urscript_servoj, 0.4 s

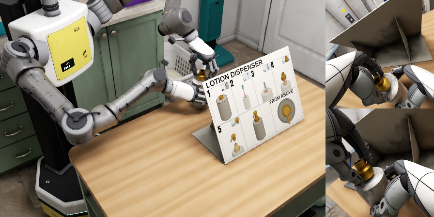R joints 67 27 -58 97 -152 52 -61, 651 178 70, 14 84 -53, 99 -16 0, 68, tips 12 9 134, 25 93 135, 6 94 136, -11 91 131. L joints 112 66 -109 123 65 -60 94, 652 184 147, -1 -1 -100, -100 -10 1, 43, tips 14 -22 134, 26 -80 135, 7 -80 135, -11 -44 71. Torso joints 628. Base. Camera 1150 -859 906, -43 65 -63, 84 54 -2
servoj([1.1730, 0.4787, -1.0142, 1.6984, -2.6570, 0.9039, -1.0636]) # right
rq_move(88) # right
set_thumb([0.012, 0.009, 0.134]) # right
set_index([0.025, 0.093, 0.135]) # right
set_middle([0.006, 0.094, 0.136]) # right
set_ring([-0.011, 0.091, 0.131]) # right
servoj([1.9480, 1.1515, -1.9059, 2.1404, 1.1404, -1.0434, 1.6491]) # left
rq_move(150) # left
set_thumb([0.014, -0.022, 0.134]) # left
set_index([0.026, -0.080, 0.135]) # left
set_middle([0.007, -0.080, 0.135]) # left
set_ring([-0.011, -0.044, 0.071]) # left
set_torso([0.628])
set_base([0.000, 0.000, 0.0000])

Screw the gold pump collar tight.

servoj([1.1739, 0.4794, -1.0128, 1.7001, -2.6554, 0.9048, -1.0628]) # right
rq_move(124) # right
set_thumb([0.012, 0.044, 0.128]) # right
set_index([0.023, 0.073, 0.133]) # right
set_middle([0.007, 0.083, 0.134]) # right
set_ring([-0.011, 0.086, 0.131]) # right
servoj([2.0202, 0.8966, -1.9047, 1.9769, 1.4789, -1.5188, 2.3648]) # left
set_index([0.026, -0.081, 0.135]) # left
set_ring([-0.011, -0.043, 0.071]) # left
set_torso([0.627])
